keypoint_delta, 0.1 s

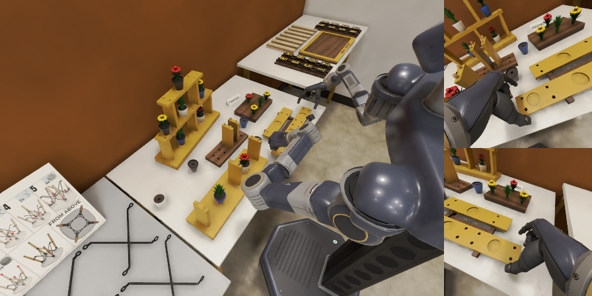R 465 781 1025, -23 91 -35, -83 0 55, 55, tips 15 -1 125, 15 94 126, 6 43 74, -10 40 66, -21 39 59. L 253 779 705, 14 97 22, 83 0 -55, 56, tips 15 2 125, 15 -94 126, 7 -44 74, -10 -40 66, -21 -39 59. Base. Camera 846, -2 74 67, 100 2 0

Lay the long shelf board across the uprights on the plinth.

R503514497496500503504500499t500502500i501497500m500500500r500500499l500500500 L501516498496499502504499498t500498500i500502500m500500499r500499500l500500500 B500500500
